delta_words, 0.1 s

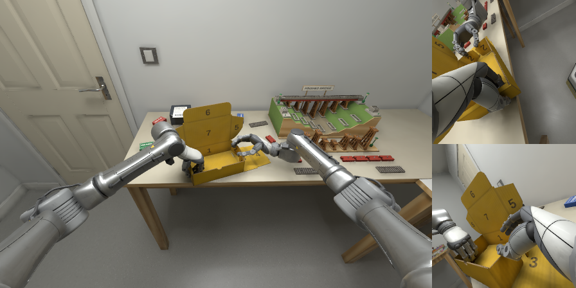R 97 552 591, -91 28 -30, -38 -29 88, 34, tips 16 32 133, 24 82 135, 7 83 135, -9 84 131. L -102 600 489, -17 98 -6, -93 -18 -32, 3, tips 17 -41 133, 24 -60 134, 7 -61 131, -11 -61 129. Base. Camera 1481, 0 66 75, 100 0 0

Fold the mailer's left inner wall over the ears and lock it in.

R down 11 near 1 tipnear 1 open 12t497488502i500499500m500500500r497499500 L left 1 down 11 tipnear 2 tipleft 4 close 3t496467483i498515494m499511494r500501500 B500500500
